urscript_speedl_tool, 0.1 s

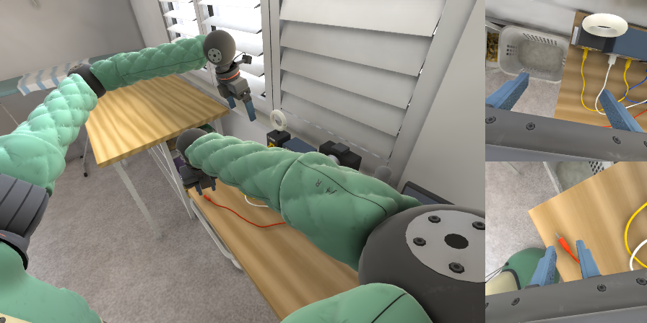R -174 526 517, -10 96 25, 93 0 36, 32. L -46 373 715, 17 98 12, 55 0 -83, 110. Camera 575, -7 64 77, 99 12 0

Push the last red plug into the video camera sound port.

speedl(in_tool([0.002, -0.010, 0.014, 0.01, 0.05, -0.07]), a=5) # right
rq_move(182) # right
speedl(in_tool([0.000, 0.001, 0.000, 0.00, 0.00, 0.00]), a=5) # left
rq_move(1) # left
